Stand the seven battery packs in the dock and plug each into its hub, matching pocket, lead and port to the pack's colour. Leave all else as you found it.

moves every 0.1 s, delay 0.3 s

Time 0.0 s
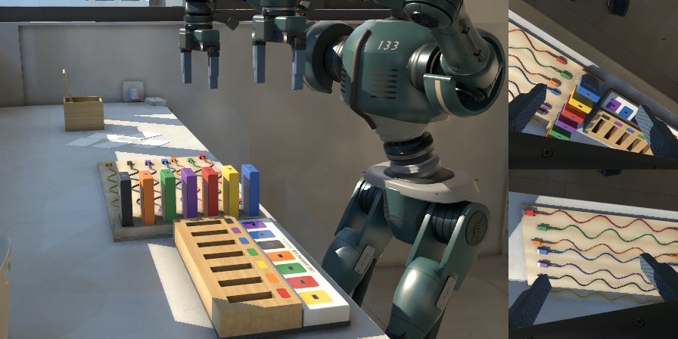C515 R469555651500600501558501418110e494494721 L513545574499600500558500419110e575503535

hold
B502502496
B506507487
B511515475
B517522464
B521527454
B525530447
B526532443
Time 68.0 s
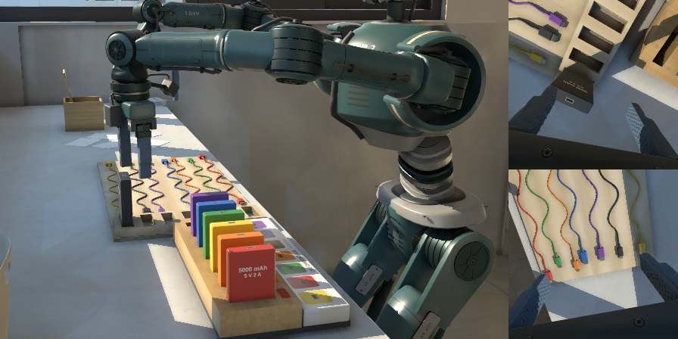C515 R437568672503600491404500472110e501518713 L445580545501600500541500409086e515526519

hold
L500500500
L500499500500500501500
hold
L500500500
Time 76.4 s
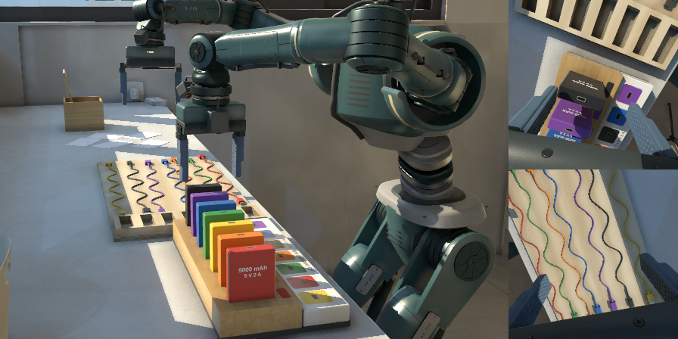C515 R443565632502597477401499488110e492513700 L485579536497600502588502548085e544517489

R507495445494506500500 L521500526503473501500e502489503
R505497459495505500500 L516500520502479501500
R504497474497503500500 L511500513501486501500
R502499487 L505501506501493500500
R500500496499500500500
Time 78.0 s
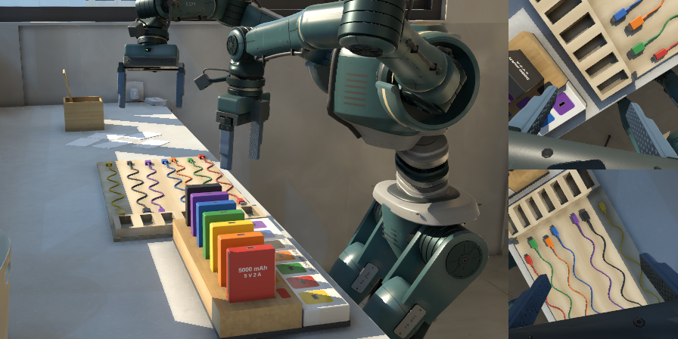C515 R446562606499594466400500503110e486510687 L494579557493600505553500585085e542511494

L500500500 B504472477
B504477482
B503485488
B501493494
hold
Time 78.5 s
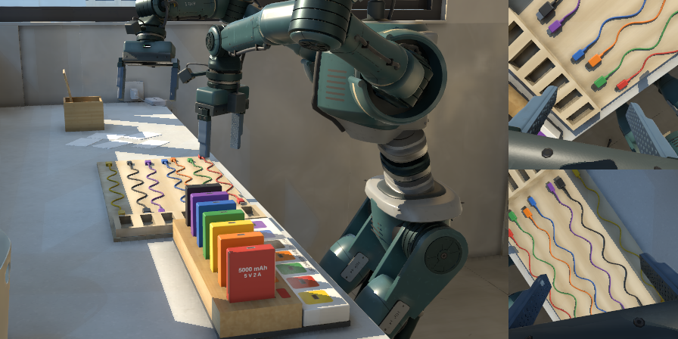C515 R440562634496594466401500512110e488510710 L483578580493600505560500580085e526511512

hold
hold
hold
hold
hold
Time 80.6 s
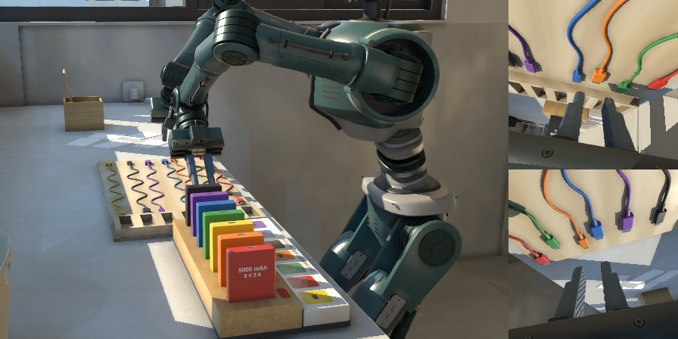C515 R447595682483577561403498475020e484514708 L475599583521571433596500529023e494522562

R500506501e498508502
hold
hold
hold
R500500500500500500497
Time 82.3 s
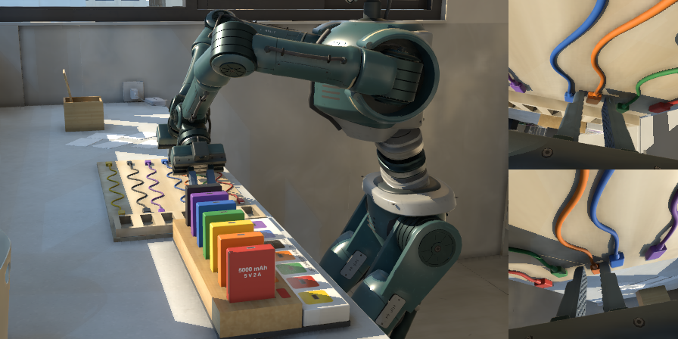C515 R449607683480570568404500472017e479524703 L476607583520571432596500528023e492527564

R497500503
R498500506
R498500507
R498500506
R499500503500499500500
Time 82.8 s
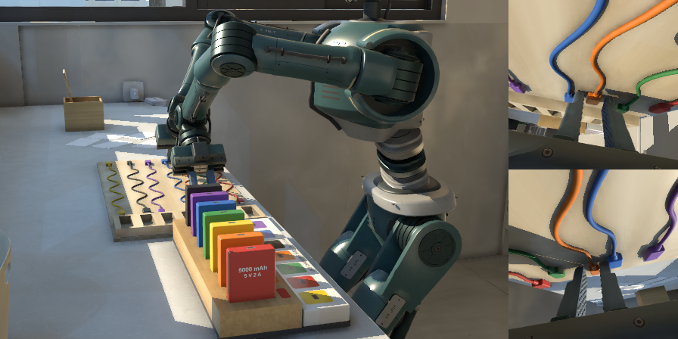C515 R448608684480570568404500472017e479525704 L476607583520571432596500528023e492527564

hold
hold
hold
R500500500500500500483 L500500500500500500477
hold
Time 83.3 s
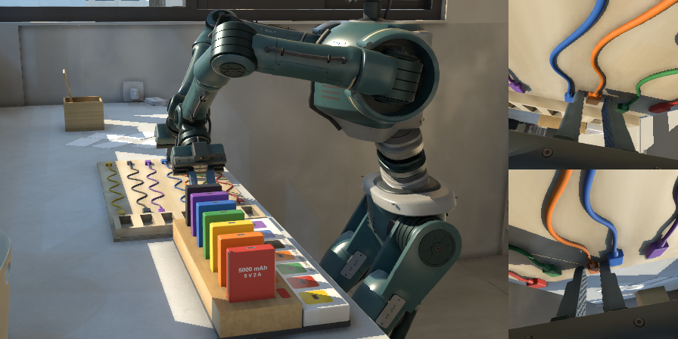C515 R448608686480570568404500471017e480524706 L476607583520571432596500528023e492527564

hold
hold
hold
hold
R500497500 L500496501
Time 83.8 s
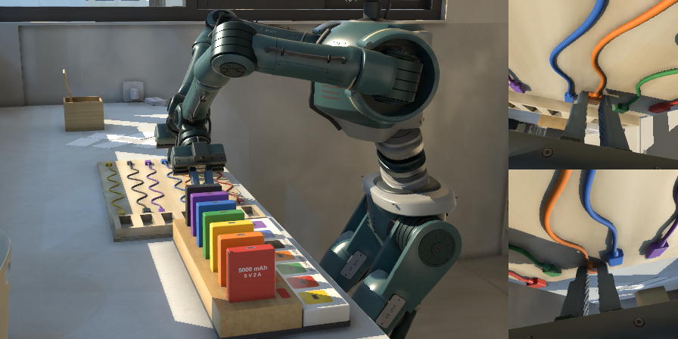C515 R448608686480570568404500471012e480524706 L476607583520571432596500528014e492527564

R500492499 L499490503
R500483494498501500500 L499484504502498501500
R500475487494502500500 L501479504506495504500
R498471479488504499500 L503479502511491507500
R496470471481506498500 L505483500516487510500
R494469465475508498500 L506487499519484513500e518480456
R493469462473509498500 L507488499521483514500
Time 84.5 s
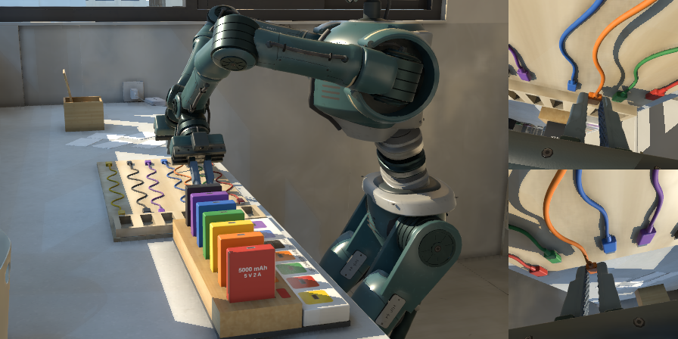C515 R448600682481575564404499473012e482519708 L476599584520575437594502533014e495521558

R492468461472509498500 L507487499521483514500
R492468461472509498500 L506488499521483514500
R491467461471509498500 L505488499521483514500
R491467460472509498500e503499506 L505487499520484513500
R492467461473509498500e502500505 L504488499517486511500
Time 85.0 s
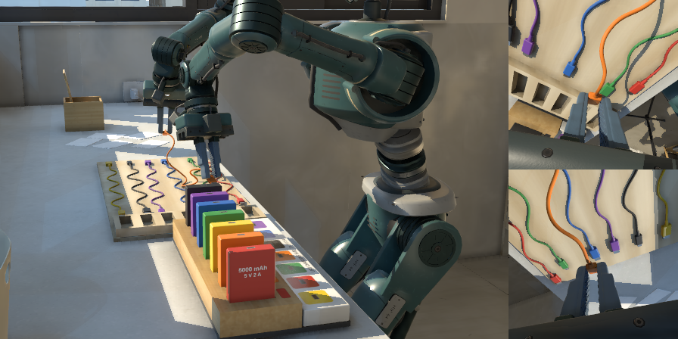C515 R445585665491595531401494488012e484516713 L480593584513594470581507558014e504514539

R492467462473509498500e501502504 L503492499512490508500
R492473469477508499500 L501495499507495504500
R494480478484505499500 L500498500503498502500
R497489488491503499500
R499496495
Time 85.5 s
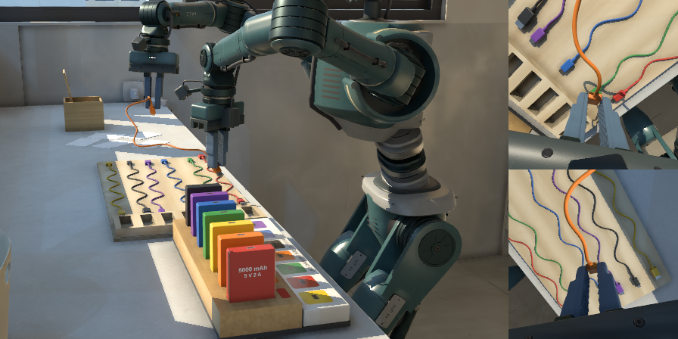C515 R440566642496597477400498509012e486517716 L482587584494600504561501579014e521515517

hold
hold
R500500500
hold
hold
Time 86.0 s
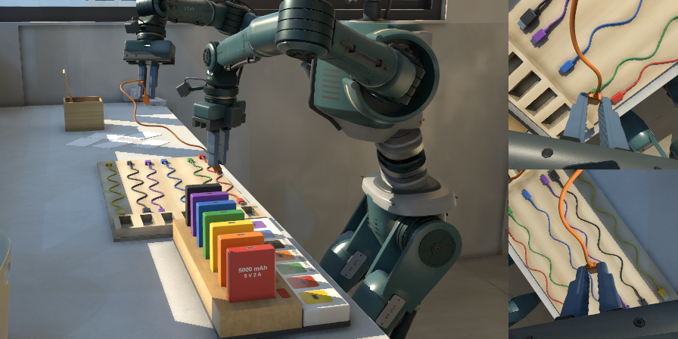C515 R439562638496594466401500513012e486517717 L482586584493600505561500579014e521515517

L500500499
hold
hold
hold
B499502503
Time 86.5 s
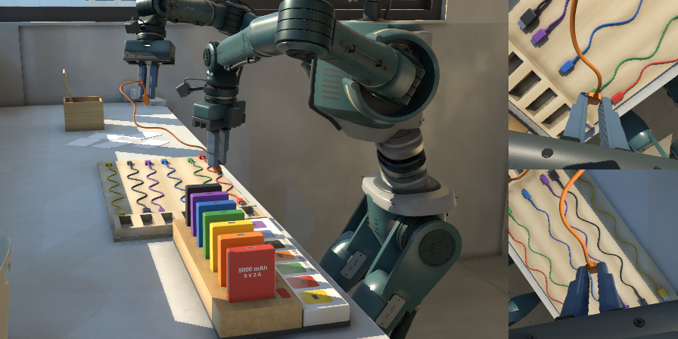C515 R439562638496594466401500513012e486517717 L482586584493600505561500579014e521515517

B498506512
B496511526
B493516540
B491522552
B489526561
B488529568
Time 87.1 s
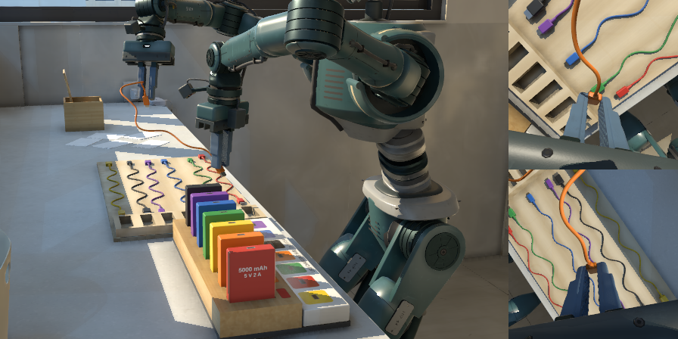C515 R440562628498594466400500508012e482517707 L486586576493600505557500582014e531515510

B486531574
B486532576
B486531576
B487530573
B488528567
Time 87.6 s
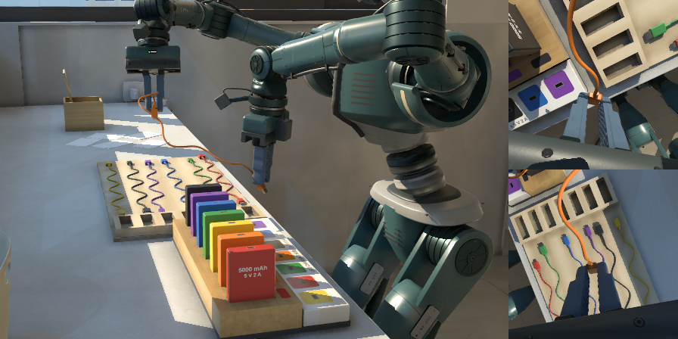C515 R454562583506594467401501484012e476517667 L511587543492600503535500594014e573515489

R500500501499500500500 B489525560
B491521549
L499500501 B493516538
B496510524
B498504511
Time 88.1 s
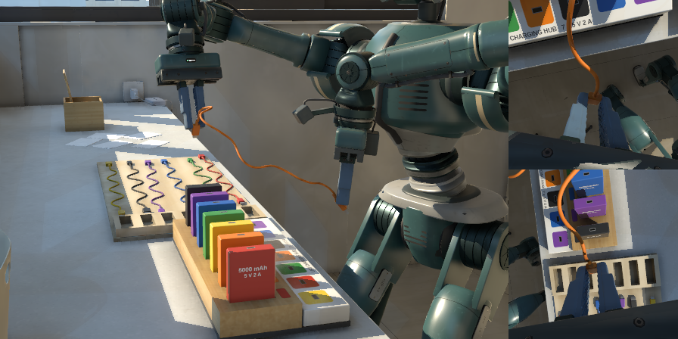C515 R477562544513594469408500462012e478517636 L542587519491600501513500599014e609515481

hold
hold
hold
hold
hold
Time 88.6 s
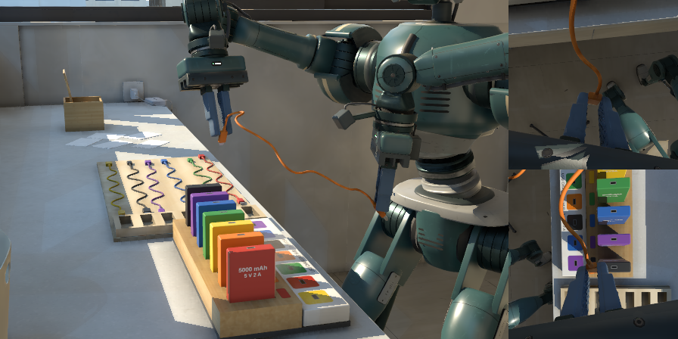C515 R487562533516594470411500454012e480517624 L553587512491600500505500600014e623515480

hold
R501500491498501499500 L494500498500498504500
R503501479495502498500 L486501496499496510500
R505502461492504497500 L474502492498492518500
R507503447489505496500 L465502488498489524500
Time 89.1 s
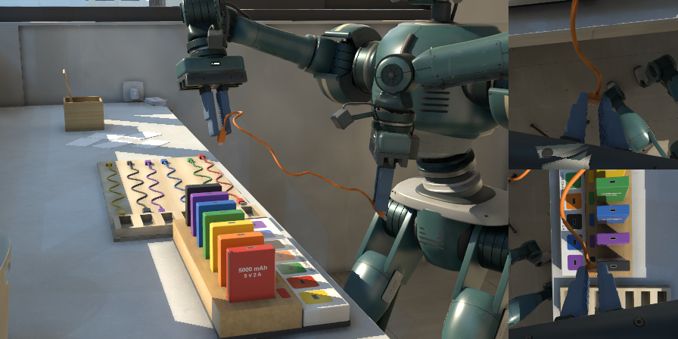C515 R487562532516594469411500455012e480517624 L553587512491600500505500600014e623515480

R509503438487506495500 L461502486498488527500
R509503436486507495500 L460502486497488528500
R508502436486507495500 L460502486497488527500
R508503436486507495500 L462503487498490525500
R507506442487506496500 L466508490499493518500e485521498
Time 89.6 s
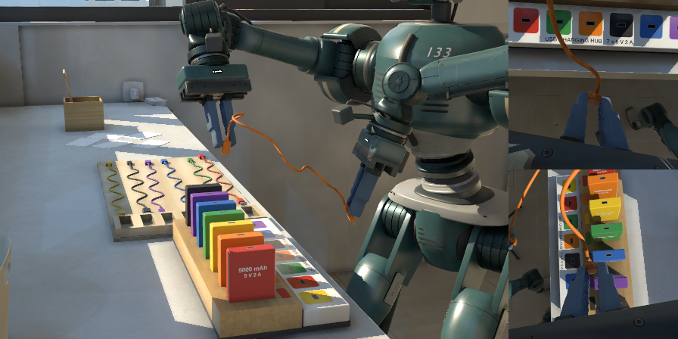C515 R491563508519586452408500462012e484523607 L537587507455589492487503599014e626521478

R506510451489505497500 L471512492499496510500e481515500
R504517467492504498500 L479512495e483509501
R503522480 L488509497500499501500
R501519491498501499500 L495505498
R500514496 L498502499500500501500
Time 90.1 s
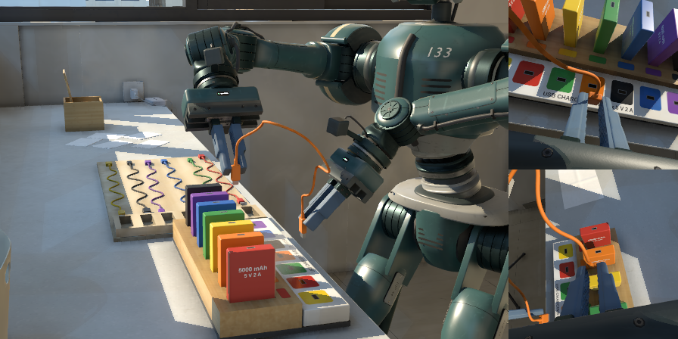C515 R495566480520573435404500471012e492530591 L521591501432571482474500596014e620529477

R500507499
hold
R500500500
hold
hold
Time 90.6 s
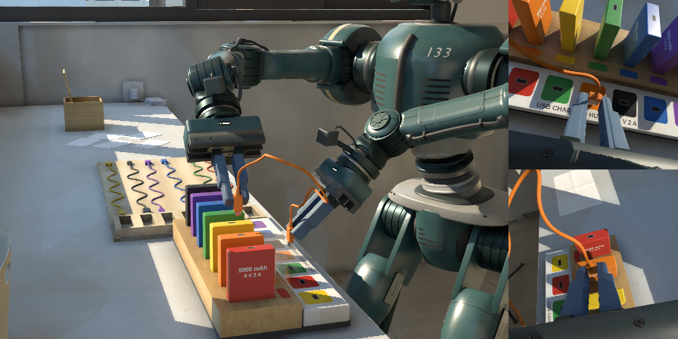C515 R496574475520570431404500473012e494536587 L517593500431570481473500596014e617531477

hold
L500499501
hold
hold
hold
R498499502
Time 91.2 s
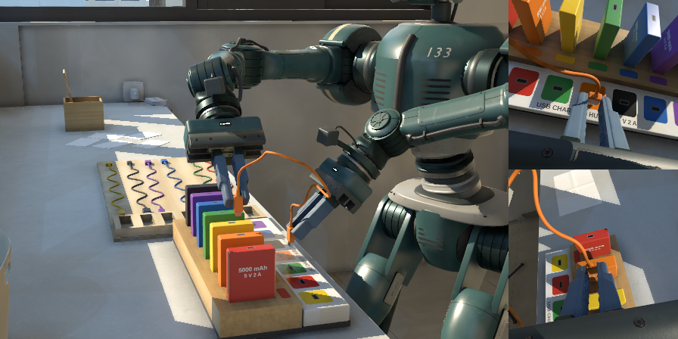C515 R496574475520570431404500473012e494536587 L517593500431570481473500596014e617531477

R496499503
R494499504
R495499504
R496499503
hold
hold
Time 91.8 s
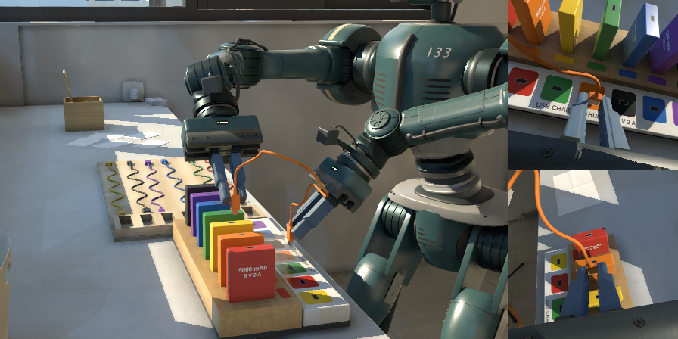C515 R494574476519570431404500473012e493536588 L517593500431570481473500596014e617531477

hold
R504500501
R508499503
R509499505
R508499504
R505500502
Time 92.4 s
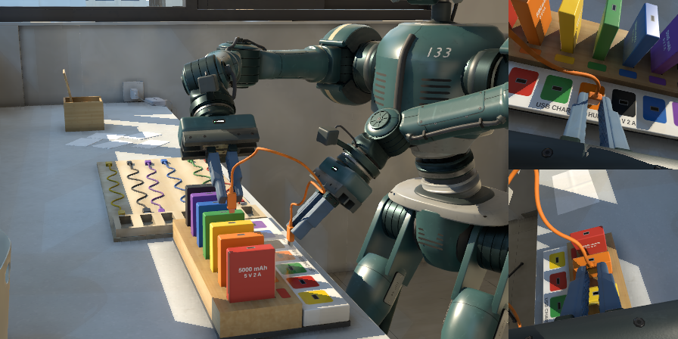C515 R494574477520570431404500473012e492536590 L517593500431570481473500596014e617531477

R502500501
hold
hold
R500500496 L496501499
R500501491 L493503498
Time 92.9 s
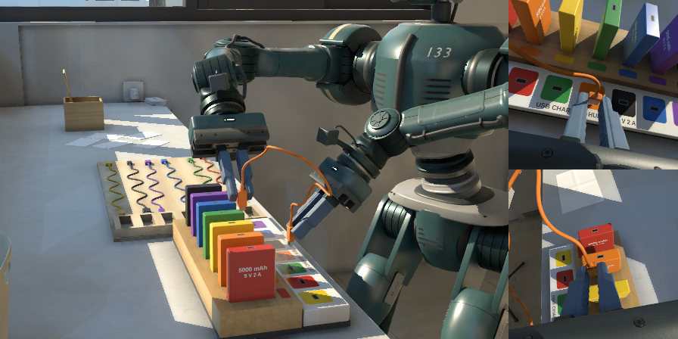C515 R497573478519570431404500473012e491535591 L517593500431570481473500596014e617531477

R500505487 L491505498
R499509486 L492507498
R499511486 L495506499
R499511488 L498504499
R500508492 L499503499
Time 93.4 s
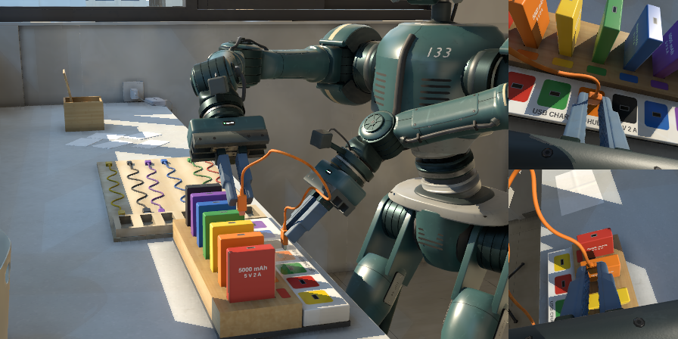C515 R497574474520570431404500473012e494536588 L514595500431570481473500596014e615532477

R500505496 L500504500
R500504499 L500505500
R500505500 L500506500
R499505500 L500509500
R499507500 L500512500
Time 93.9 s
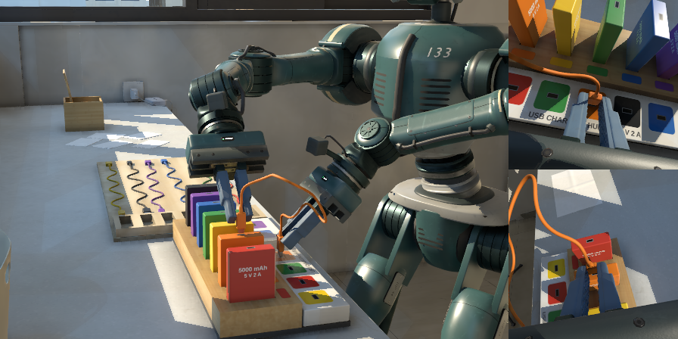C515 R497579470520570431404500473012e499540582 L513597499431570481473500596014e614534477

R499510500 L500512500
R499512500
R500512500
hold
hold
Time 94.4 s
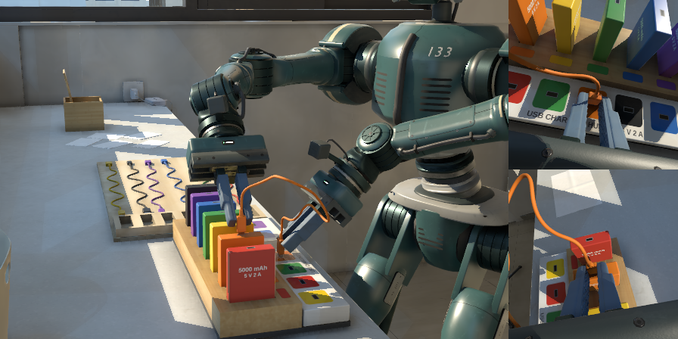C515 R497580470519569430404500473012e499541582 L513598499430568480473500596014e614536477

hold
L499514500
L499519500e494503501
L499518500e495505501
R500508500 L500515500e496503501
R500513499 L500509500
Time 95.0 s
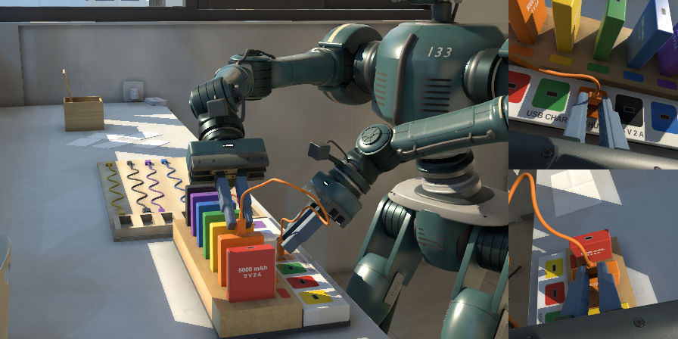C515 R497581470519569430404499473012e499541582 L513599499430568480473500596015e613536477

R500517499 L500503500
R500518500 L500501500
R499517500
R499511501
R499504501
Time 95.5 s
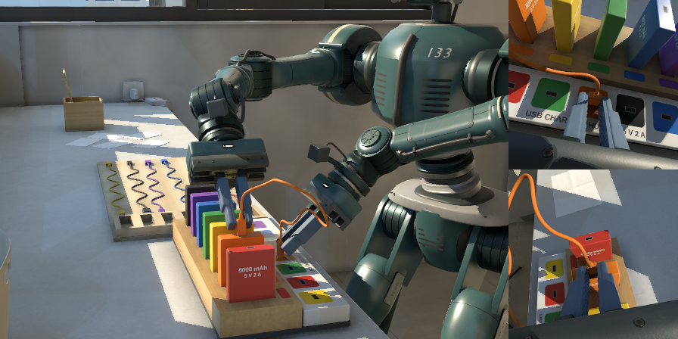C515 R497581470520568429404499473012e499542582 L513599499430569480473500596014e613536477

R499503501
hold
hold
R500503501501500500515 L501501500501500499515
hold
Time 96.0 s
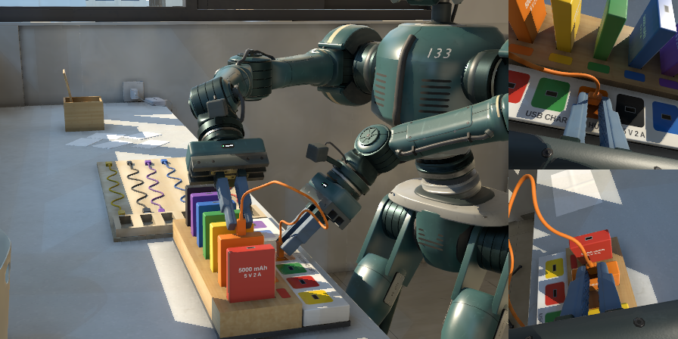C515 R497581470520569431404500473012e499541582 L513599499431570481473500596014e613535477

hold
hold
hold
hold
hold
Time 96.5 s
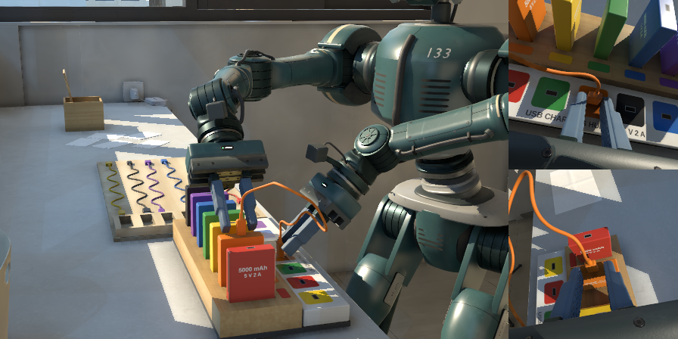C515 R497582470520570431404500473027e499542582 L514600499431570481473500596027e613535477

R499499500 L501499500
R499495504 L505494502
R498488509 L511488503
R496480515e485484516 L519482505500500499500
R495472520501500500500e484478520 L526478507500501497500
R494468528502499501500 L532480510500504491500
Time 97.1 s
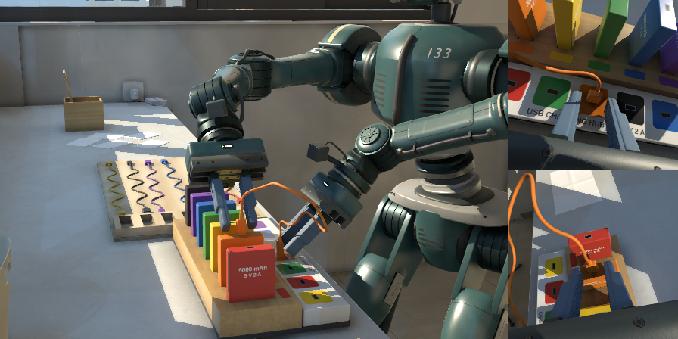C515 R497580471520570431404500473027e497540584 L515598500431570481473499596029e615534477

R493471538505497502500 L538487512501508483500e518470504
R492477548508496503500 L540490514502510476500
R493488557512494504500 L541495514503512472500
R492495562515493505500 L540498515503513471500
R492497564516492506500 L539498514503513472500
